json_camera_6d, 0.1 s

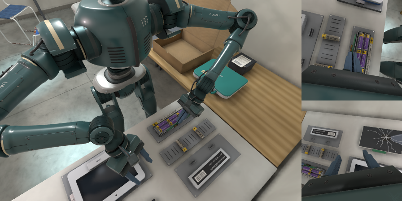R -27 229 505, 49 72 49, -50 69 -53, 66. L 141 95 742, -41 76 49, -58 -64 51, 3. Base. Camera 722, 1 -60 -80
{"right": {"position": [-0.027, 0.229, 0.505], "rotation": [0.717, -0.012, -0.697, -0.499, 0.689, -0.526], "gripper": 0.066}, "left": {"position": [0.141, 0.095, 0.742], "rotation": [-0.702, 0.076, -0.708, -0.579, -0.640, 0.505], "gripper": 0.003}, "base": [0.000, 0.000, 0.000]}

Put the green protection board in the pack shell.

{"right": {"position": [-0.027, 0.229, 0.505], "rotation": [0.717, -0.012, -0.697, -0.500, 0.688, -0.526], "gripper": 0.066}, "left": {"position": [0.133, 0.091, 0.756], "rotation": [-0.705, 0.084, -0.705, -0.579, -0.641, 0.503], "gripper": 0.000}, "base": [0.000, 0.000, 0.000]}
